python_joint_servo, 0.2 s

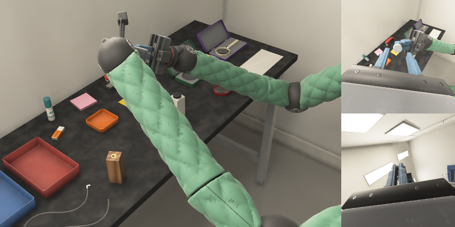R joints 19 37 0 107 -59 16 31, 848 -413 383, 77 43 47, 31 40 -86, 6. L joints 74 0 -54 71 97 -64 126, 855 -348 418, -9 -89 -45, -94 22 -25, 46. Torso joints 743. Camera 823 632 986, -6 -77 -63, -99 10 -3
right.servo_j([0.337, 0.639, 0.004, 1.875, -1.028, 0.274, 0.543])
right.gripper.move(0.006)
left.servo_j([1.292, 0.003, -0.942, 1.243, 1.697, -1.109, 2.204])
left.gripper.move(0.046)
torso.move(0.743)

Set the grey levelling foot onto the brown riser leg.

right.gripper.move(0.000)
left.servo_j([1.288, -0.017, -0.949, 1.224, 1.687, -1.098, 2.198])
